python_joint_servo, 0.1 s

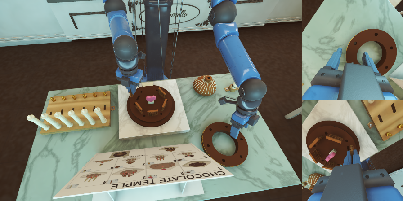R joints -17 7 96 -1 -103 35, 466 -104 113, 0 -1 -100, -31 -95 1, 7. L joints 13 22 59 -10 -64 30, 604 371 39, 26 22 -94, 64 -77 0, 66. Torso joints 832. Base. Camera 846 -6 635, -53 -2 -85, -4 100 1
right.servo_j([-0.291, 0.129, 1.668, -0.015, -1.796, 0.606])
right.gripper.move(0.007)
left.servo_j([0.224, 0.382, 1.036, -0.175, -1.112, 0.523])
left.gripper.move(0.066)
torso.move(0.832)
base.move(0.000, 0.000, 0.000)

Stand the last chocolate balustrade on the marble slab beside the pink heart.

right.servo_j([-0.332, 0.133, 1.617, -0.002, -1.750, 0.684])
right.gripper.move(0.006)
left.servo_j([0.223, 0.382, 1.037, -0.176, -1.112, 0.524])
